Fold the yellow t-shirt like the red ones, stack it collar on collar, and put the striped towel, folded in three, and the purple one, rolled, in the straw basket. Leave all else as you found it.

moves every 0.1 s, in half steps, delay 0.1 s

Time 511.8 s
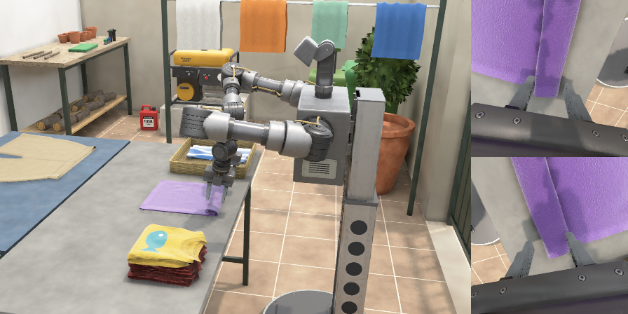C522 R489718736480598498403481518048e497620790 L483718689482598509597519484048e470622636

R501530504504502511500 L512526498500500512500
R500528502504500510500 L506528497500500510500
R498526502 L504528497
R498522500500500502500 L500522500
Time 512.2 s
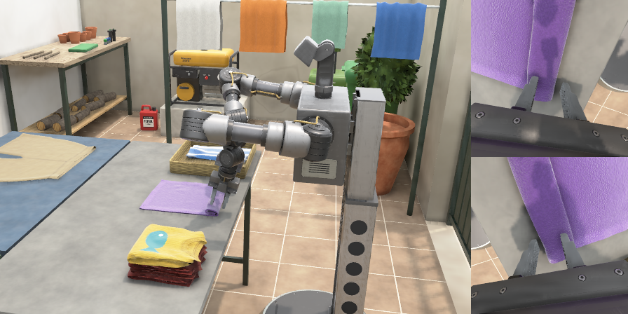C522 R489724736474597500405475518038e495625787 L485724689476597509595526485038e469627641

R498516500 L498516500
R500510500 L498510500
L498504500
R500500500
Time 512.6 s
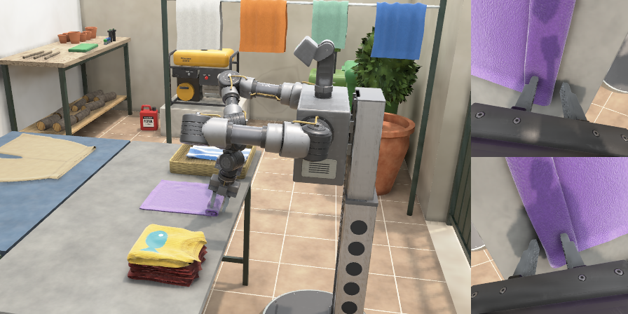C522 R488726736474597500405474518038e495628787 L484726689476597509595526485038e469630641

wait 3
R500502500 L500502500
R500504500 L500504500
R498504500
R498504500 L498504500
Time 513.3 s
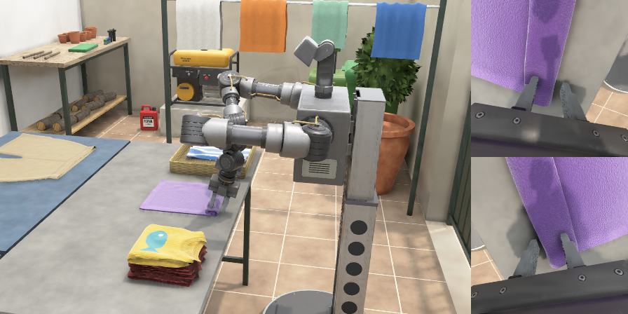C522 R488727736474597500405474518038e495628787 L484727689476597509595526485038e469630641

hold
R500504500501500506491 L500502500501500504491
R500502500500502514500 L502500500502500514500
R500500500502502524485 L502500500504498524483
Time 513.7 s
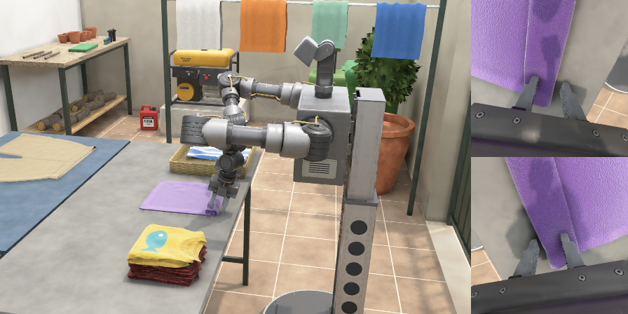C522 R488727736471596500406472518029e494629786 L484727689473596510595528485031e469630643

R502498500505502532500 L502500500506498534500
R502502500505502532490 L502502502505498532490
R500504498504500522490 L502504502504500522490
R500504500502500512493 L500506500502500510494
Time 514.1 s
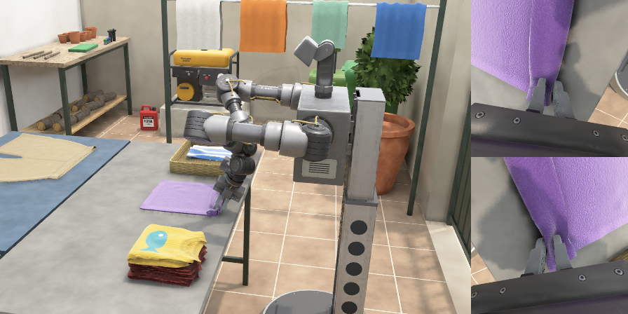C522 R488727736452588503414453518013e492631772 L485727689454588513587547487012e472632660

R498504500
hold
L498502498
R500504500502500498496
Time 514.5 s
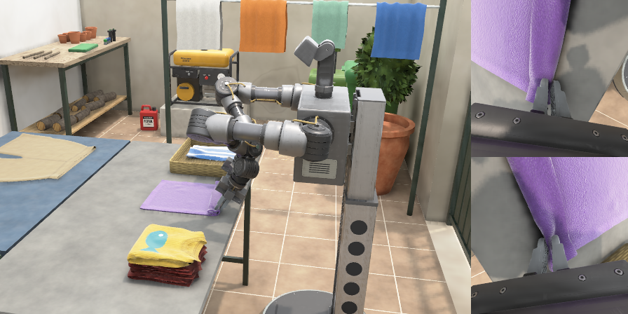C522 R488727736449586504416449518010e491631770 L485727689452586514586550487007e473632661

hold
hold
R502502500499500496500e501494506 L502500498500498498500e500494502
R508498499499500492500e502486510 L506498497499498494500e499484496
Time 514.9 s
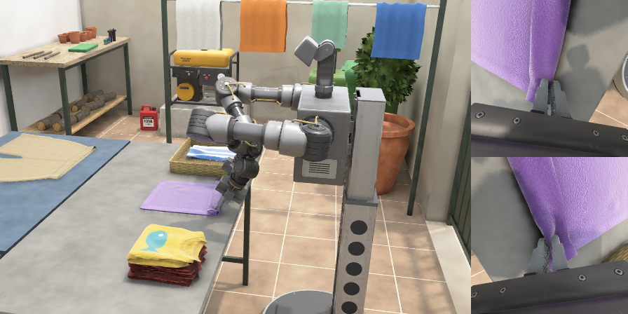C522 R488727736450586504415450517009e491630769 L485727689452587514586550488007e473632662

R516494499498500486500e503480520 L511496496498500488500e497470484
R524492498497500482500e506480534 L517492495497500482500e492466467
R530488495494498477500e508480545 L523486494496500478500e493460459
R532484495494498475500 L525484494496502474500e490466445
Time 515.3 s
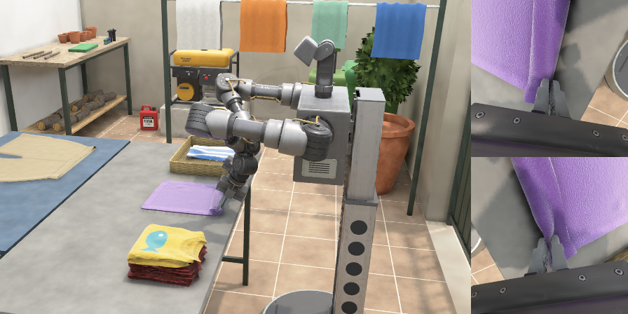C522 R493725736460592502410460518008e492626775 L488725688462592512591540487005e472625657

R526484496493498473500 L524484496498502474500e489474437
R522484496495498472500 L518484497497502472500
R514486498495498472500 L511488496495500472500
R508488499495498472500 L506490497495500472500
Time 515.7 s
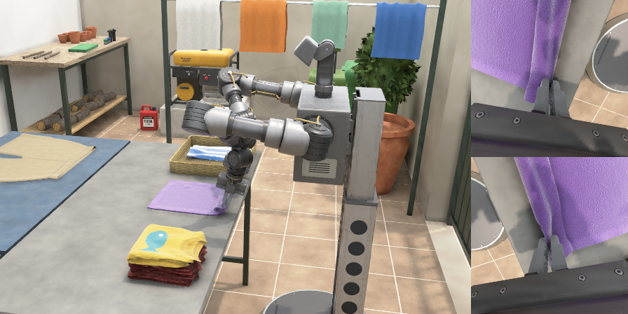C522 R497722735478597498404479518007e495623785 L492722687480597510596522485005e470621645

R500490500493500473500 L502488500495502472500
R498490500493500473500 L498488500497502472500
R496490501495498472500 L494490501498502474500
R494488501496496474500 L494490501496502474500
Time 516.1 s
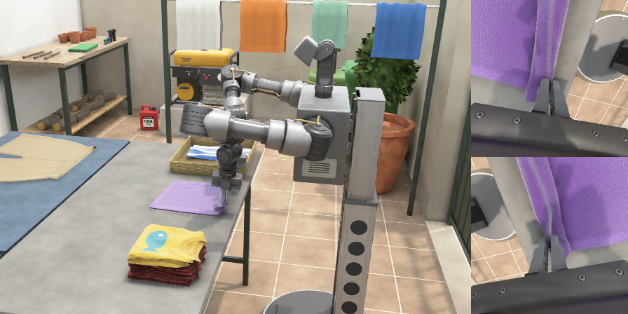C522 R497720735497600494402498518007e497622793 L492720687499600507599502483005e470620634

R490490502496498474500 L492492501495502472500
R490492502495498472500 L490492502495502472500
R490496502495498472500 L490494502496502474500
R490496502496498474500 L490496502496502474500
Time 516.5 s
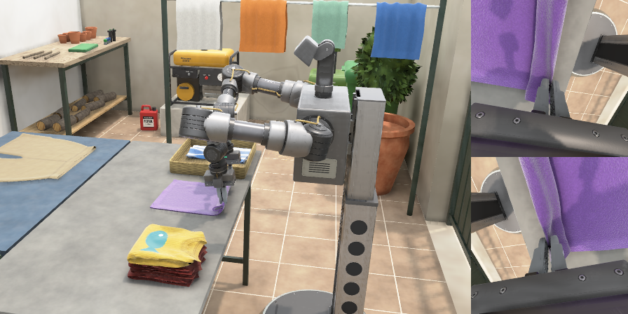C522 R495718735517598490403518516007e498623795 L490718688518598504597483482005e470621631

R488498502496500474500 L490500500495502472500
R486500502495500472500 L488500500495502472500
R485502505495498472500 L484500503496502474500
R485502505496498474500 L482502503494502475500
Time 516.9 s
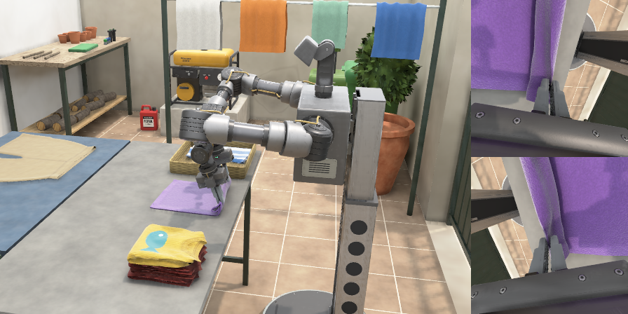C522 R492718736535593487408537514006e497625792 L487718688537593501591464481005e469624633

R483502505496498474500 L480504503493502473500
R480502503495498472500 L480504503495502472500
R479504506497498472500 L478504504496502474500
R478506504498498474500 L478504502496502474500
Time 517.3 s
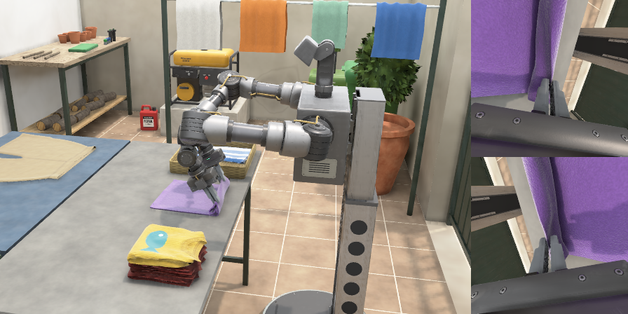C522 R488719737553584485417554511006e494628783 L483719689554584497582446482005e469627641

R478508504496498476500 L478508502494502475500
R478512504496498478490 L480512501494502475500
R483516505497498482500e490520420 L482516503494502479500
R484516503498498486500e496520428 L485516505497500482500
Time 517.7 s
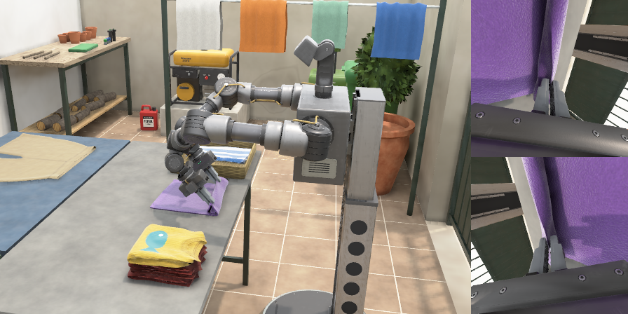C522 R484721737565574483426567509005e491633767 L479721689568573493571432483005e472632657

R486510502498500490500e497518448 L488512502498500488500
R492506501499500494500e500516467 L492506501499502492500
Re500508486
R500502502 L500502500
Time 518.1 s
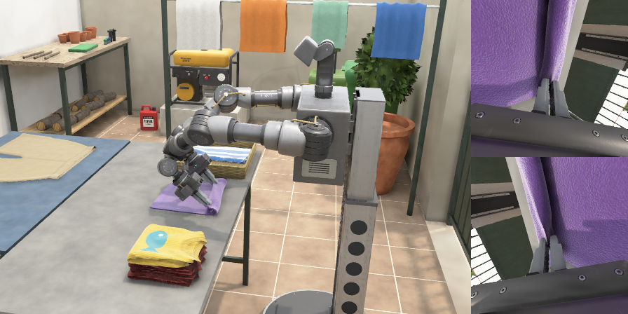C522 R482723737569570482430571508005e491636759 L477723690573568492566427483005e474636666

hold
hold
R500498500 L492500499500500502500
L486498502501500506500
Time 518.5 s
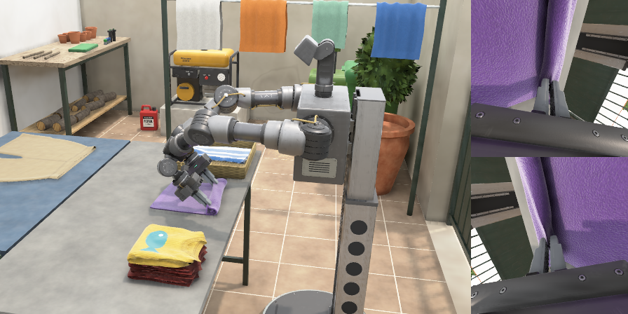C522 R482723737569570482430571508005e491636759 L476723690573568492567427483005e474636666

R502498500 L482498503501500508500
L482500503501500506500
R502498500500498500500 L482500503501500506500
R502498500500498500513 L482500503501500506513
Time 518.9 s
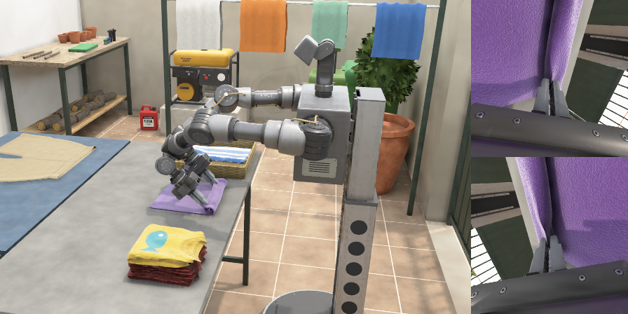C522 R482723737569571483430571508005e491635759 L473723691569572493570431483005e475635667

R498496500501500504500 L486496502501500508500
R494494501501500506500 L490494502501500508500
L494494501501498506500
R498496498500500502500 L498498500501500504500
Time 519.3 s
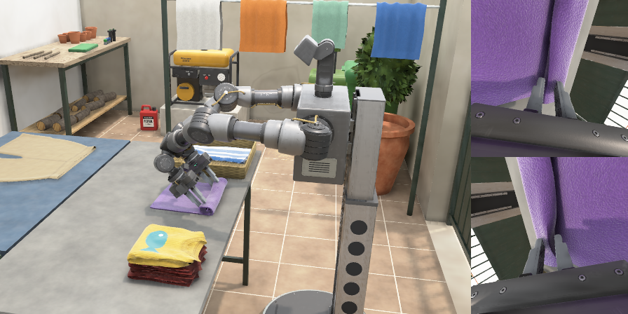C522 R481722738567572483428569508018e491634761 L470722691566575494573434483018e474633665

R494496499501500504500 L496498501501500504500
R488494502501500508500 L492494501501500506500
R478490504502502514500 L486490502502498510500
R472486505503502520503 L482486503503498516503
